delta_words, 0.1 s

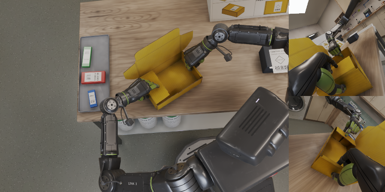R 90 1271 560, -13 99 -6, -87 -15 -47, 2, tips 15 32 124, 17 51 123, 7 46 60, -11 43 56, -22 42 51. L -87 1238 444, 44 84 30, -70 54 -47, 37, tips 15 -8 124, 15 -77 126, 7 -44 74, -10 -41 66, -22 -39 59. Base. Camera 2179, -9 94 32, 100 10 0

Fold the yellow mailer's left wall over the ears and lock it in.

R right 1 down 15 near 3 tipnear 1 close 1t502520493i502488494m500499503r500500500l500500500 L left 2 down 4 tipnear 2 tipleft 2 close 4t500499500i501507500m500500500r500500500l500500500 B500500500
